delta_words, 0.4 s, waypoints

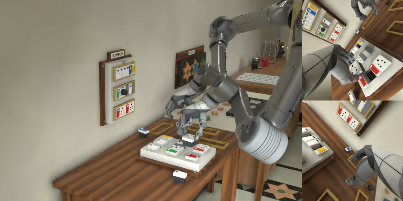R 139 547 1551, 0 100 0, -96 0 27, 59, tips 12 13 134, 26 88 135, 7 88 135, -11 43 71. L 159 529 1290, -15 96 -22, 79 -2 -62, 39, tips 14 -22 134, 25 -77 135, 8 -77 136, -11 -47 60. Camera 647, 1 29 96, 100 -2 0

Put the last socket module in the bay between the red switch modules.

R right 0 open 1t500500500i500500500m500500500r500500499 L right 23 down 19 near 7 tipnear 1 ccw 9 close 15t504468490i498515496m498517494r500500500
